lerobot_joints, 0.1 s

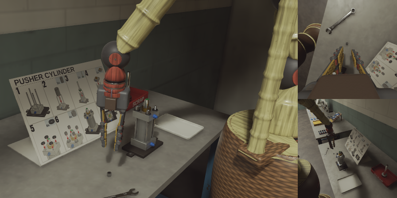R joints -57 14 36 96 0 33 -82, 316 442 125, 1 0 -100, 65 76 1, 28. Torso joints 265. Base. Camera -470 909 641, 74 -56 -37, -58 -81 9
{"j1.pos": -57.2, "j2.pos": 14.1, "j3.pos": 36.1, "j4.pos": 95.7, "j5.pos": -0.5, "j6.pos": 33.4, "j7.pos": -81.5, "grip.pos": 22, "t1.pos": 265.5, "forward.pos": 0.0, "left.pos": 0.0, "turn_left.pos": 0.0}

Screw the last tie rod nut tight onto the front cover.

{"j1.pos": -56.9, "j2.pos": 18.4, "j3.pos": 38.8, "j4.pos": 94.2, "j5.pos": 0.0, "j6.pos": 27.4, "j7.pos": -81.7, "grip.pos": 22, "t1.pos": 265.5, "forward.pos": 0.0, "left.pos": 0.0, "turn_left.pos": 0.0}
